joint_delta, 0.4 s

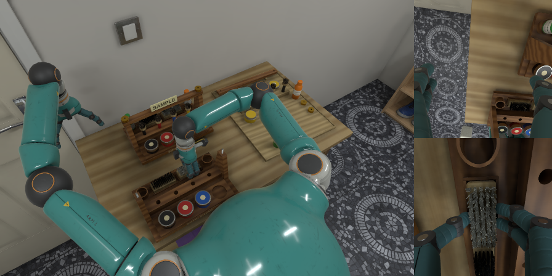R joints 110 46 -69 115 -89 93 96, 419 -30 47, 0 1 -100, -100 6 0, 31, tips 0 -24 145, 12 24 146, -12 24 146. L joints 130 54 -76 51 -81 107 -63, 645 238 225, 0 0 -100, 0 -100 0, 126, tips 0 75 145, 12 -74 147, -12 -74 147. Torso joints 365. Base. Camera -68 218 924, 51 -35 -79, -58 -82 -1

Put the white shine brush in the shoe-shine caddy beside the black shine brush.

R501500501497502501497504t500498500i500503500m500503500
